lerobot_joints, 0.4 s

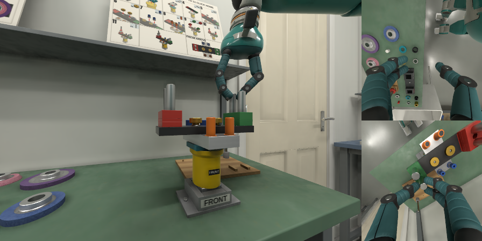R joints 124 90 -70 117 118 -95 0, 416 -237 224, 7 11 -99, 50 86 13, 8, tips 0 -13 146, 12 13 147, -12 12 146. L joints 142 89 -79 131 129 -96 73, 317 207 236, 1 -1 -100, -100 3 -1, 56, tips 0 37 146, 12 -36 147, -12 -36 147. Torso joints 409. Base. Head -18 0. Camera 185 -28 161, 95 -31 0, -31 -95 0
{"right_j1.pos": 123.9, "right_j2.pos": 89.6, "right_j3.pos": -69.8, "right_j4.pos": 117.1, "right_j5.pos": 117.7, "right_j6.pos": -95.0, "right_j7.pos": -0.4, "right_grip.pos": 6, "right_thumb_x.pos": 0.0, "right_thumb_y.pos": -12.9, "right_thumb_z.pos": 145.6, "right_index_x.pos": 11.5, "right_index_y.pos": 12.6, "right_index_z.pos": 147.2, "right_middle_x.pos": -11.5, "right_middle_y.pos": 11.8, "right_middle_z.pos": 146.4, "left_j1.pos": 142.1, "left_j2.pos": 89.4, "left_j3.pos": -79.0, "left_j4.pos": 131.5, "left_j5.pos": 128.9, "left_j6.pos": -95.9, "left_j7.pos": 73.1, "left_grip.pos": 45, "left_thumb_x.pos": 0.0, "left_thumb_y.pos": 37.2, "left_thumb_z.pos": 145.5, "left_index_x.pos": 11.5, "left_index_y.pos": -36.1, "left_index_z.pos": 146.7, "left_middle_x.pos": -11.5, "left_middle_y.pos": -36.1, "left_middle_z.pos": 146.8, "t1.pos": 409.4, "forward.pos": 0.0, "left.pos": 0.0, "turn_left.pos": 0.0, "pan.pos": -18.0, "tilt.pos": 0.1}

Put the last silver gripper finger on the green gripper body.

{"right_j1.pos": 125.2, "right_j2.pos": 88.8, "right_j3.pos": -69.0, "right_j4.pos": 114.0, "right_j5.pos": 119.7, "right_j6.pos": -97.9, "right_j7.pos": -0.4, "right_grip.pos": 16, "right_thumb_x.pos": 0.0, "right_thumb_y.pos": -18.5, "right_thumb_z.pos": 145.0, "right_index_x.pos": 11.5, "right_index_y.pos": 18.6, "right_index_z.pos": 146.1, "right_middle_x.pos": -11.5, "right_middle_y.pos": 18.3, "right_middle_z.pos": 145.9, "left_j1.pos": 142.0, "left_j2.pos": 89.4, "left_j3.pos": -79.0, "left_j4.pos": 131.5, "left_j5.pos": 128.9, "left_j6.pos": -95.9, "left_j7.pos": 73.1, "left_grip.pos": 45, "left_thumb_x.pos": 0.0, "left_thumb_y.pos": 37.1, "left_thumb_z.pos": 145.6, "left_index_x.pos": 11.5, "left_index_y.pos": -36.5, "left_index_z.pos": 146.8, "left_middle_x.pos": -11.5, "left_middle_y.pos": -36.4, "left_middle_z.pos": 146.8, "t1.pos": 409.4, "forward.pos": 0.0, "left.pos": 0.0, "turn_left.pos": 0.0, "pan.pos": -17.9, "tilt.pos": 0.1}
